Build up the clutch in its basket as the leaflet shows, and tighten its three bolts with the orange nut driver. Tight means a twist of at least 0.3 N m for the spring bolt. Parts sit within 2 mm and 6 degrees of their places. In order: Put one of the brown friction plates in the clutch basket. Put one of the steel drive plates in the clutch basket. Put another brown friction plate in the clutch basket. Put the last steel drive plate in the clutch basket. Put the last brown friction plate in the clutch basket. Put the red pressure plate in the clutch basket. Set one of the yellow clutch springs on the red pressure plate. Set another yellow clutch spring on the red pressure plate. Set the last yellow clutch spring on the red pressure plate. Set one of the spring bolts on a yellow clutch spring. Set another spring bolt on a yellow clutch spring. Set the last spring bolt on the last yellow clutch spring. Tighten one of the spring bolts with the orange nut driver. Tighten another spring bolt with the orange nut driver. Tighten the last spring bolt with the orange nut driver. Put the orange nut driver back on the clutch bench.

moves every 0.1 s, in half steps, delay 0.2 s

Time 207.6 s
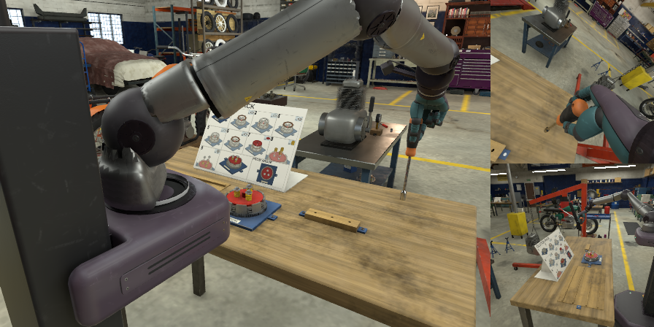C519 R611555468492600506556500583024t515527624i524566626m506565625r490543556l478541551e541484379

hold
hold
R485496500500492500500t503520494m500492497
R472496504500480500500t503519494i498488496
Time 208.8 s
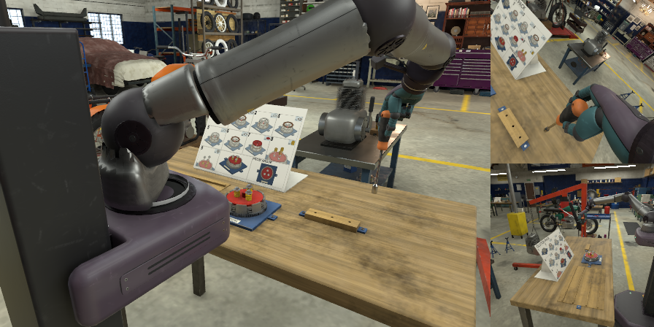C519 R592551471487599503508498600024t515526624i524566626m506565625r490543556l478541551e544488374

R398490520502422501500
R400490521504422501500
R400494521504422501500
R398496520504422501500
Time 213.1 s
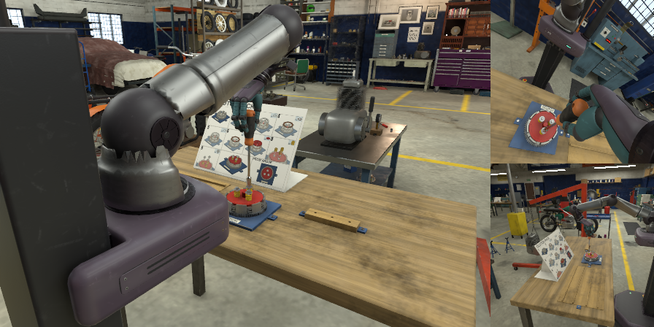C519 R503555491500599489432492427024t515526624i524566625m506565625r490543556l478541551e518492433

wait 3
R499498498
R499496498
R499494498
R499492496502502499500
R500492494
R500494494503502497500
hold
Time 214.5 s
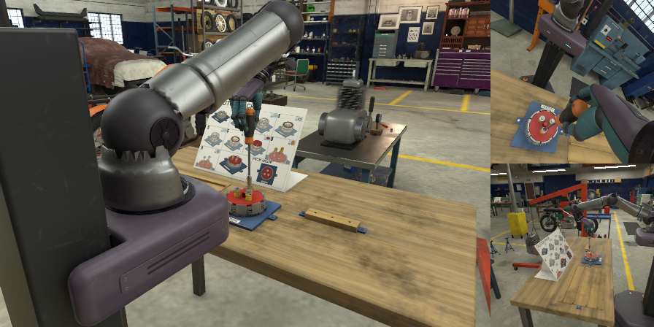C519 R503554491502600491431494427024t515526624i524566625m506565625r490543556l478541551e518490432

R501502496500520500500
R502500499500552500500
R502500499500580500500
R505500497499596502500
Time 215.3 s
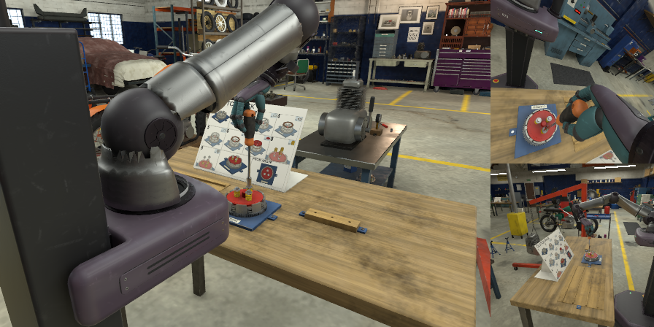C519 R504555491497600491405495468024t515526624i524566625m506565625r490543556l478541551e525487423

R503498497499606502500
R504498495501606502500
R504498495502608501500
R504498493502608501500
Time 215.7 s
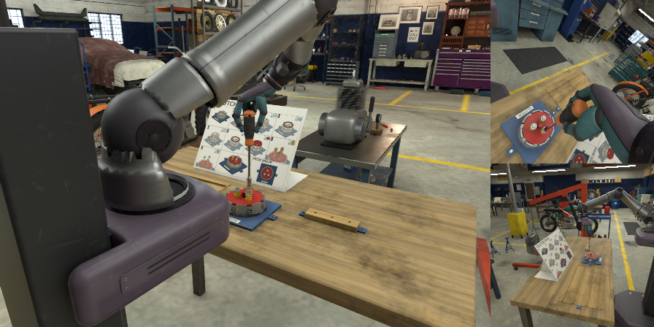C519 R504555492493600494403494524024t515526624i524566625m506565625r490543556l478541551e528477408

R504498493502606501500
R504500493502606501500
R502500492500606500500t503518496i498489497m500495499
R502500494500606500500
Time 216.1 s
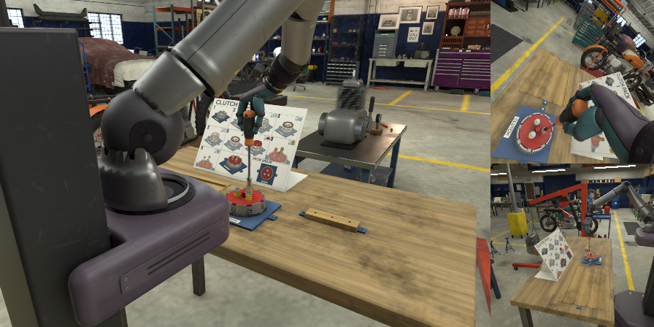C519 R504555491490600499433494574024t515526624i524566625m506565625r490543556l478541551e523465396

R500500494500600500500
R502502494502592499500
R502500494502584499500
R502498494502570499500
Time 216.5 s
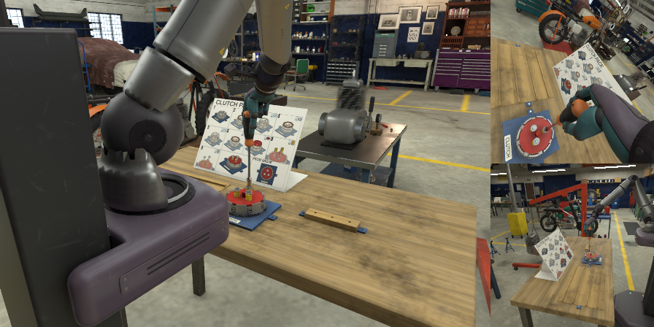C519 R504556491491600504484495599024t515526625i523566625m506565625r490543556l478541551e509453392

R499496496502556499500
R499496496502546499500
R499496496501542498500
R499496496500540500500e399494531
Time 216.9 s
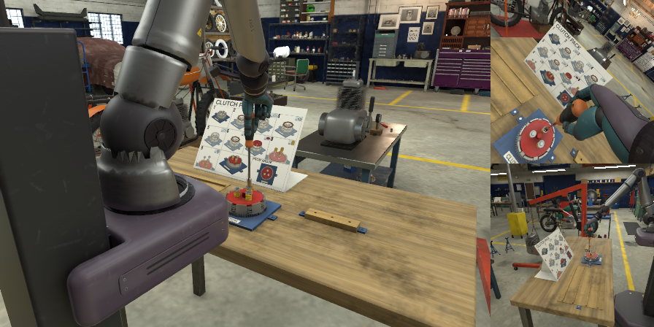C519 R505556490494599508525494597024t515526625i523566625m506565625r490543556l478541551e489446397

R501496496500540500500
R501496496500538500500
R501498496500540500500
R499498496501544498500
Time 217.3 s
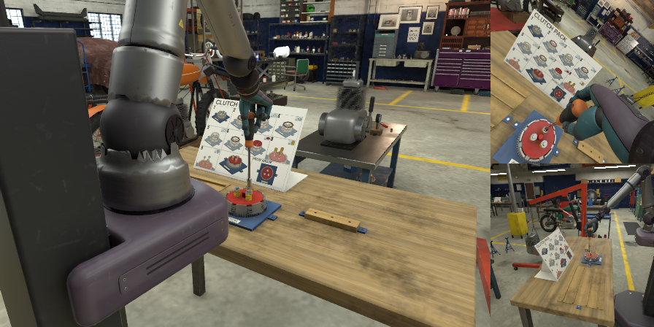C519 R505556490496600509546494589024t515526625i523566625m506565625r490543556l478541551e473444402

R499496498501548498500e368530536
R499496498501550498500
R499496498502552499500e380544531
R501496496502554499500
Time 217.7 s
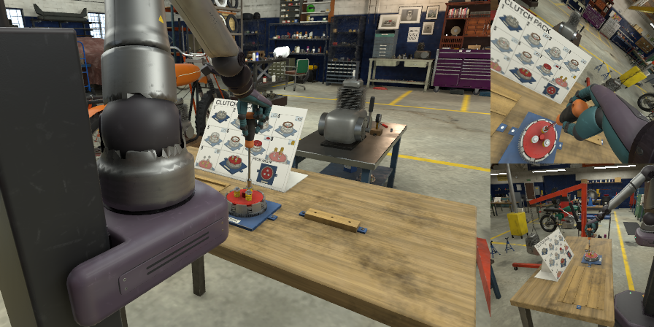C519 R504556490497600509565495576024t515526625i523566625m506565625r490543556l478541551e455447408

R499496496501574498500
R497496497501602498500e346614557
R494496500501626498500
R492496500501640498500
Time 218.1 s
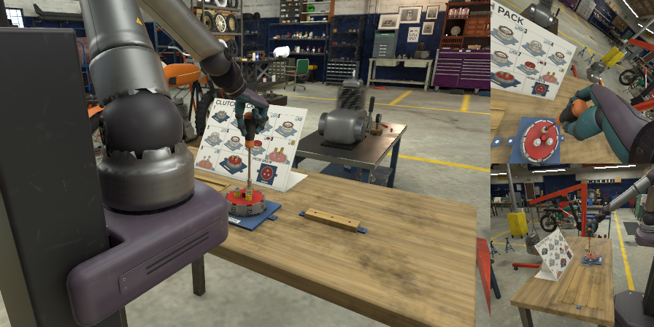C519 R505556490500600510585495552024t515526625i523566625m506565625r490543556l478541551e436454414

R494498498501646498500
R494498498501648498500
R494500498500648500500
R494502500500648500500
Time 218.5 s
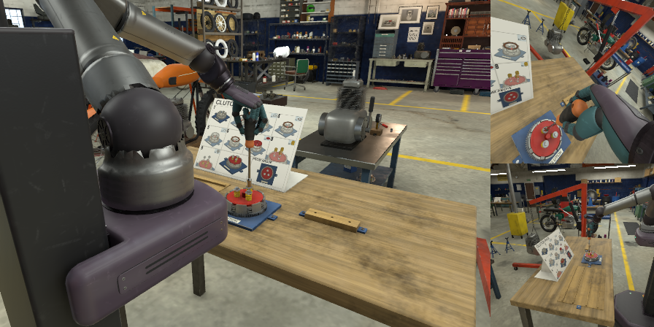C519 R504556490507599507598494484025t515526625i523566625m506565626r490543556l478541551e417476426

R496502499499648502500
R498502499499648504500
R500502500499634504500
R502502499498614506500e628514553
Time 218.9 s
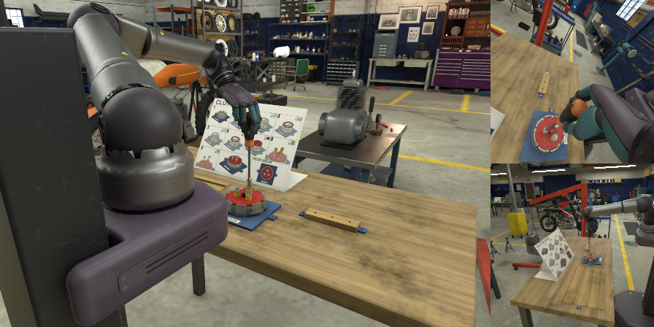C519 R503556490511599501556495417024t515526625i523566625m506565625r490543556l478541551e425492442

R502504499498596506500e639466524
R503502497498582506500e645434503
R502498499501558504500e614440494
hold
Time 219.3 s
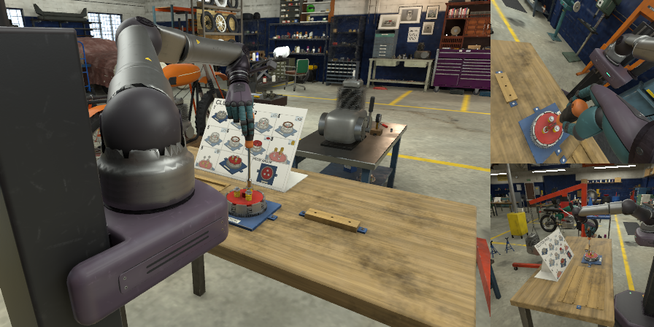C519 R503557491509599494493494400024t516526625i523566625m506565625r490543556l478541551e445495452

hold
hold
hold
hold
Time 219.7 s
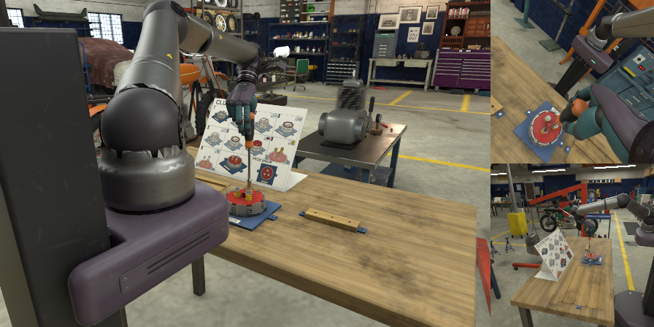C519 R503557491507599492469494405024t516526625i523566625m506565625r490543556l478541551e458488451

R501500496t502513497i499491498m500496499
Rt501504499i500497499m500499499
Rt500499500i500501500m500501500
Rt500497500i500503500m500503500
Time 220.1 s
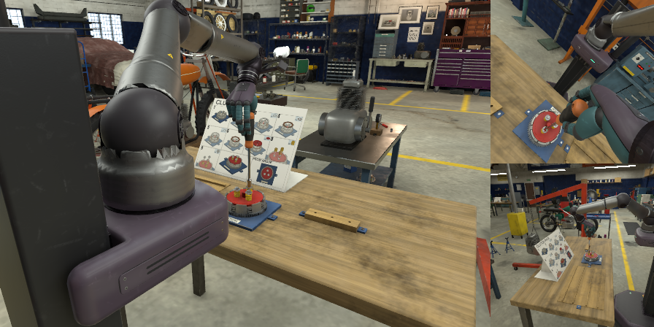C519 R503557491506600492468494405026t516525625i524567626m506566625r490544556l478541551e459487450

Rt500495500i499505500m500505500
Rt500494500i500507500m500507500r500498503l500499501
Rt500497500i500504500r500499503l501498505
Ri500501500r500499505l501499504
R501498496500492500500t500501500r500499503
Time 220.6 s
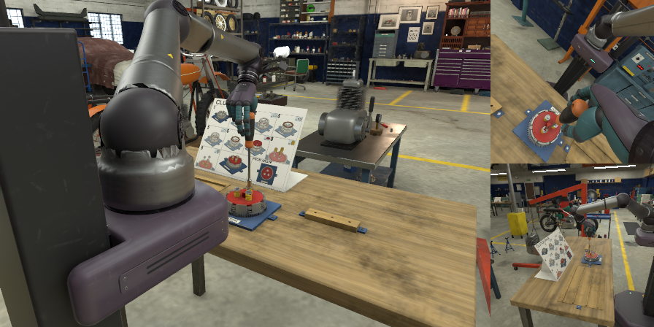C519 R503557491506600492468494405038t516520625i523573626m506572625r490542557l478541552e459487451

R501500496502452501500r500497504l500500502
R504500495505406504500r500499505
R502500494505370506500l500500502
R504498493504352507500r500500502
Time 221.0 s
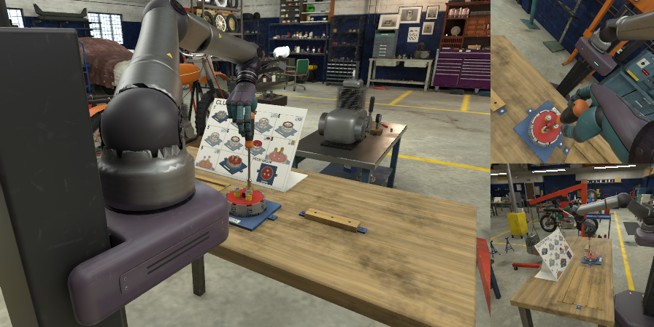C519 R503557491506600494480495402038t516520625i523573626m506574625r490540563l478540556e458487450

R506496493500344508500r500500501l500500502
R507496496498342508500
R507498496498340508500l501500501
R505500497496340505500
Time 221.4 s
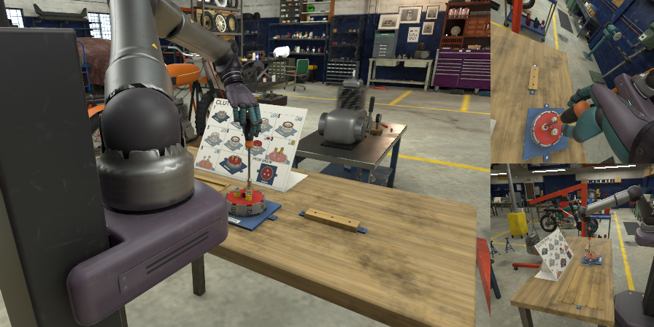C519 R504557491504600501555498416038t516520625i523573626m506574625r490540566l478540558e445477442

R501500496497340503500l501499501
R499500498498342501500
R496498499500342500500
R494498498502346499500
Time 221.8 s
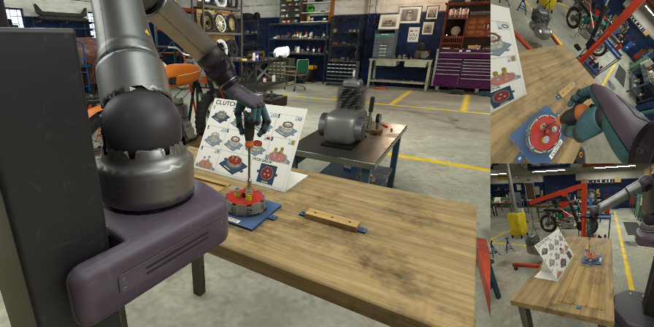C519 R505557491499600500599501488038t516520625i523573626m506574625r490540566l479539559e441462426

R495498496502370499500
R495496496504396499500
R497496497504418499500
R499494498504430499500e596480464
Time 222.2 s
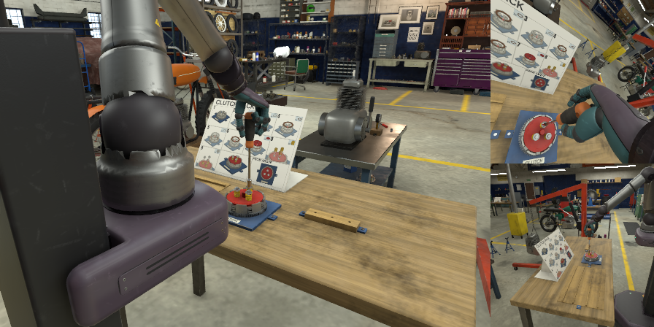C519 R505558491499600499579502561038t516520625i523573626m506574625r490540566l479539560e452450413

R501496498502434499500
R501494498502438499500e606492465
R501494498502440501500
R501496496502442501500e613506463
